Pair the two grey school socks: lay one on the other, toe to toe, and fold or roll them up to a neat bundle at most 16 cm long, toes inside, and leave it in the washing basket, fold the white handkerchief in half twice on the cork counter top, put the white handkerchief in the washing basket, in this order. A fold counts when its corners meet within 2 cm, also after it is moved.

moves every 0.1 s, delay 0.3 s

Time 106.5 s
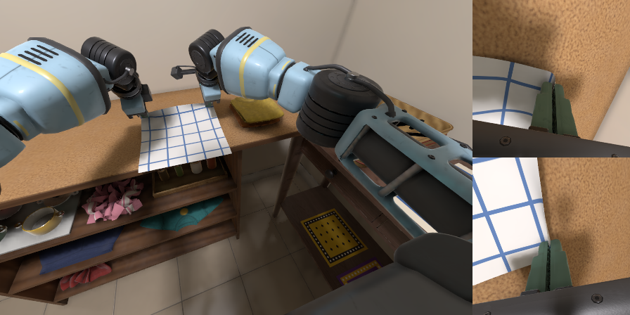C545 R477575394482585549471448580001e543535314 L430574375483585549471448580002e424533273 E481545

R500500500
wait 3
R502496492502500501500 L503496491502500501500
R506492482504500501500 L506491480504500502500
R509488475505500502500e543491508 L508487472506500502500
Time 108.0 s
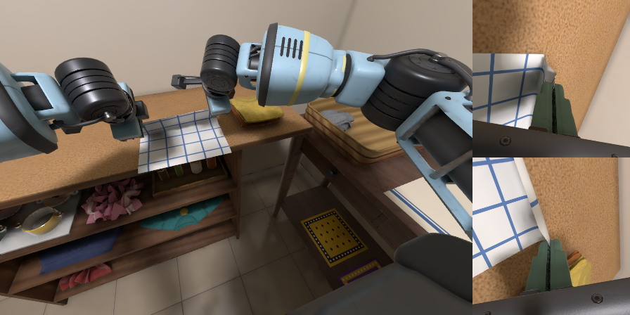C545 R485567369476571567476429566001e574530317 L438567348474566570478425562002e396525256 E481545

R510515468514500505500 L511521467515500505500
R510517470514500505500 L509519474512499504500
R510520472513500504500 L507515482509500503500
R508517476510500503500 L504510490505500502500
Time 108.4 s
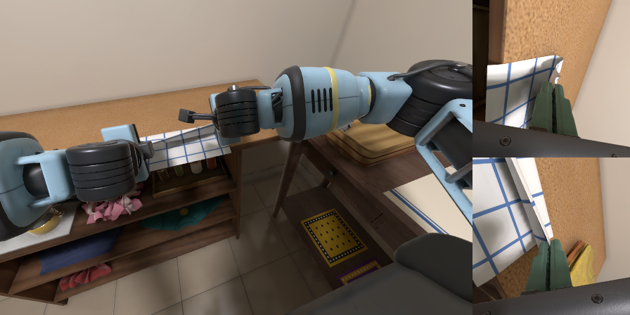C545 R489572354471553580482415550001e582535317 L443574332471545584485411542002e392533253 E481545

R505513482508500503500 L501504496
R503508490505500502500
hold
hold
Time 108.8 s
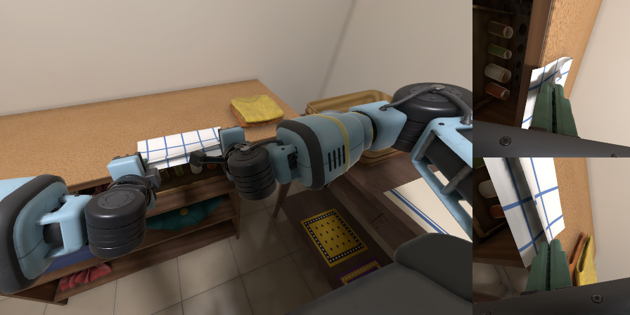C545 R493579343468538587487407536001e584543317 L445579327469537588487407534002e392537254 E481545

R500500500
hold
R500500500500500500511 L501500500500500500511
hold
L500500500
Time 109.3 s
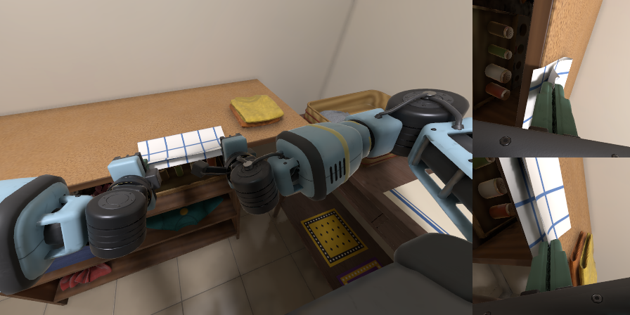C545 R494580342468536588488407534001e583544317 L445579327469537588487407534002e392537254 E481545

hold
R501500498 L501500498
R502501492e498499500 L502501493
R504503487e498500500 L504503486500500501500e502499502
R506507483e498504500 L506507480e505496504
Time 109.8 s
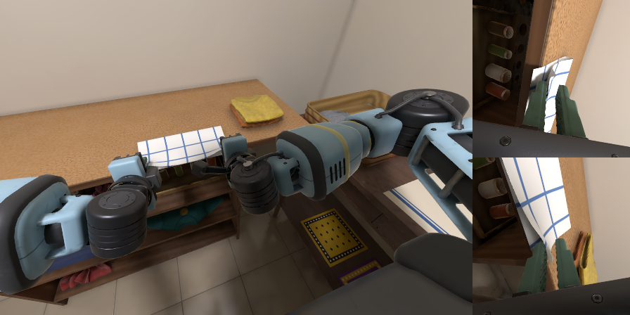C545 R494580342468536588488407534012e584544317 L445579327469537588487407534013e392537254 E481545

R507509481504500501500 L509509477e507495506
R507506479511500504500 L509508476e507496506
R506503482515500505500 L501501476499500499500e501493499
R504501490515500505500 L486490477495500498500e483485482
